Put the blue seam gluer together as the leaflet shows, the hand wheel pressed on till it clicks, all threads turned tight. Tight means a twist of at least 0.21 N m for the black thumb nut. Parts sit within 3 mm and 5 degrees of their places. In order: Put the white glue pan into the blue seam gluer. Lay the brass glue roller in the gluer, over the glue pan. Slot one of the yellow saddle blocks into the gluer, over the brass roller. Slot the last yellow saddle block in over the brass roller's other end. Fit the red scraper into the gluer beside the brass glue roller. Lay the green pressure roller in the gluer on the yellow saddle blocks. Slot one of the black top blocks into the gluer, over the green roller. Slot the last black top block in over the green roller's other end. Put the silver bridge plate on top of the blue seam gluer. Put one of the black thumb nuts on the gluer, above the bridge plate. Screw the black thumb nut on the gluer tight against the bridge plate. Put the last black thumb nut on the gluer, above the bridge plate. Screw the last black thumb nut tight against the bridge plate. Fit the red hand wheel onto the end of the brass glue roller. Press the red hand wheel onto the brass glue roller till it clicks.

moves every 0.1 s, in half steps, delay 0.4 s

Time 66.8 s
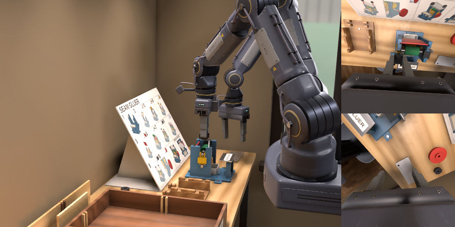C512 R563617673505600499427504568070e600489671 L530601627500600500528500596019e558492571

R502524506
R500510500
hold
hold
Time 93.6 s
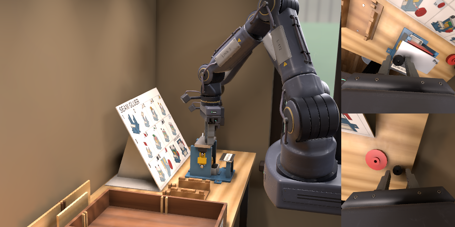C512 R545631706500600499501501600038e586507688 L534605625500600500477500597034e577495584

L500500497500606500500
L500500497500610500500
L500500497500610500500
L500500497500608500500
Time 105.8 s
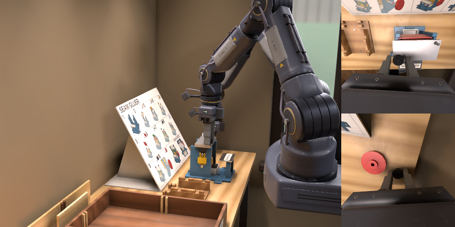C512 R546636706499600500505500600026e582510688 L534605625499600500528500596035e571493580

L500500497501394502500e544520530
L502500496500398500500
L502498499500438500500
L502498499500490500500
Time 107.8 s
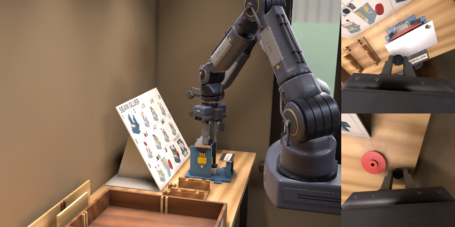C512 R546636706499600500505500600026e582510688 L534605625500600500581500559025e563493576

L500500497500608500500
L500500497500606500500
L500500497500606500500
L500500497500606500500
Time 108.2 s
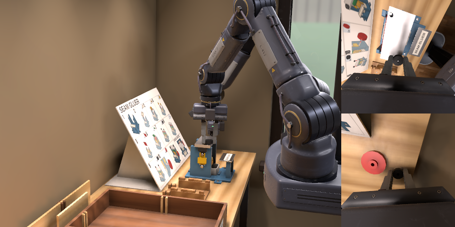C512 R546636706499600500505500600026e583510688 L534605625500600500598500482025e556494571

L500500497500606500500
L500500497500608500500
L500500497500608500500
L502500496500610500500e472516488
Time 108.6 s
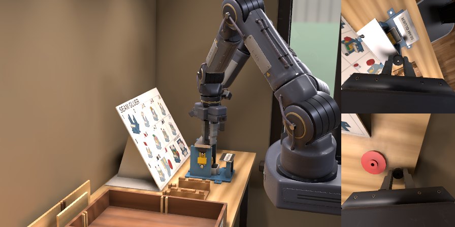C512 R546636706499600500505500600026e583510688 L534605625500600500554500416025e548496567

L502500496500612500500
L502500496498608501500
L502500496498566501500
L502500496500524500500
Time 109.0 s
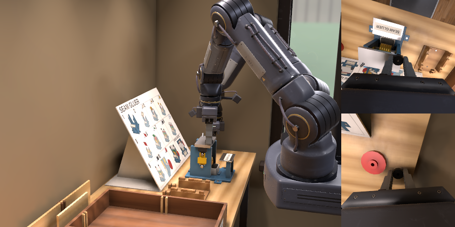C512 R546636706499600500505500600026e583510688 L534605625500600500478500403025e540500563

hold
hold
L503500493499500498510
L503500493499498498509
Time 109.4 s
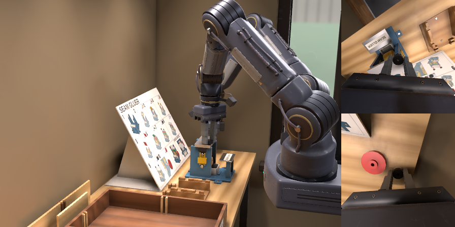C512 R546636706499600500505500600026e582510688 L534605626499600500421500438026e535503560

hold
hold
L502500496500498500500
hold
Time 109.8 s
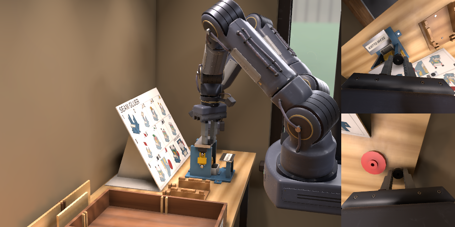C512 R546636706499600500505500600026e582510688 L534605626500600500420500441026e535503560

L502498499500494500500
L502498499500458500500
L503500498500420500500
L503500498500404500500
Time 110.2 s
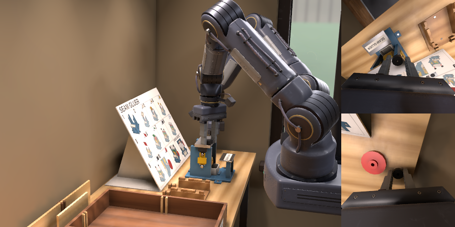C512 R546636706499600501505500600026e582510688 L534606625500600500420500440035e535503560

L502498499501400502465
L502498499501400502500
L500498497500410500500
L500498497500444500500
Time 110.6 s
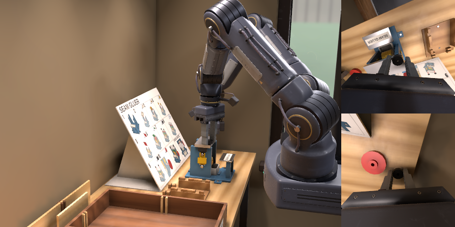C512 R546636706499600500505500600026e582510688 L534606625500600500442500419035e537501561

L502498499500488500500
L502500496500536500500
L500500497500572500500
L502500496500586500500
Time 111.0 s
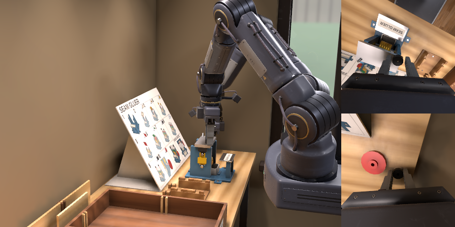C512 R546636706499600500505500600026e582510688 L534606625500600500512500401035e543498565

L502500496500590500500e477514489
L502500496500588500500
L500500497500586500500
L500500497500556500500
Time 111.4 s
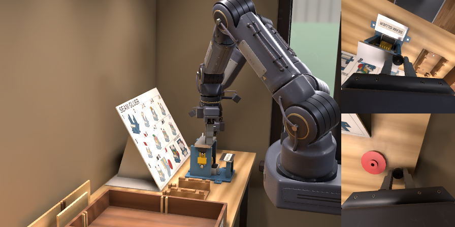C512 R546636706499600500505500600026e582510688 L534606625500600500494500400027e541499564

L500500497500522500500
hold
hold
L502500496500502500510
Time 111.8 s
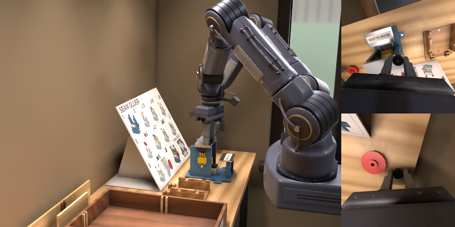C512 R546636706499600500505500600026e583510688 L534606625500600500435500424027e536502561

L502500496500502500508
hold
hold
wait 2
L502498499500492500500
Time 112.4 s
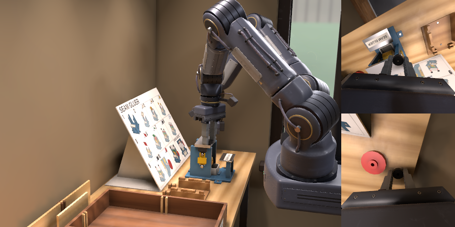C512 R546636706499600500505500600026e583510688 L534606625500600500429500430026e536502561

L502498499500458500500
L500498497500422500500
L500498497501406502500
L502498499501402502465
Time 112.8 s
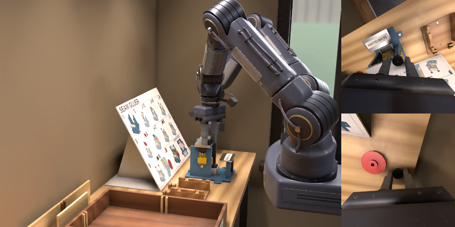C512 R546636706499600500505500600026e583510688 L534606625500600500428500430034e536502560

L502496499500400500500
L500496497500408500500
L500498497500446500500
L500500497500488500500
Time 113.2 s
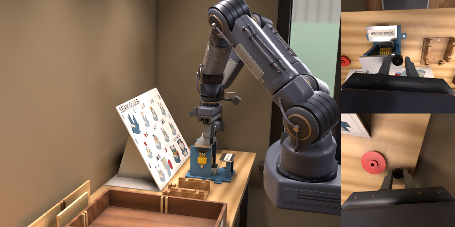C512 R546636706499600500505500600026e583510688 L534606625500600500470500405034e540500563

L500500497500542500500
L500500497500584500500
L502500496500602500500e474514487
L502500496500604500500
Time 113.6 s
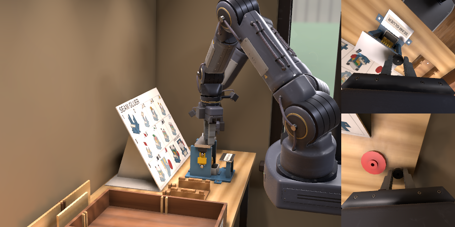C512 R546636706499600500505500600026e583510688 L534605625500600500531500405026e545497565

L502500496500604500500
L500500497500598500500
L500500497500564500500
hold
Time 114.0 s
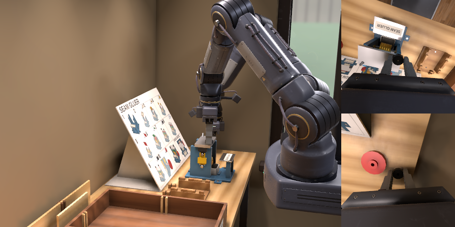C512 R546636706500600500505500600026e583510688 L534605625500600500481500402027e541499563

hold
hold
L502500496498502501510
L502500496498502501508
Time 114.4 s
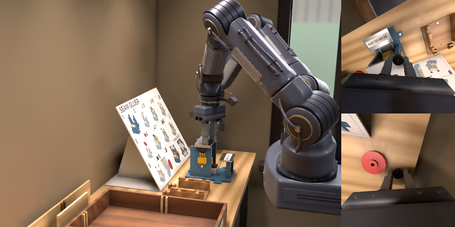C512 R546636706499600500505500600026e583510688 L534605625500600500427500432027e535503560

hold
hold
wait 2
L500498497500476500500
L500498497502434499500
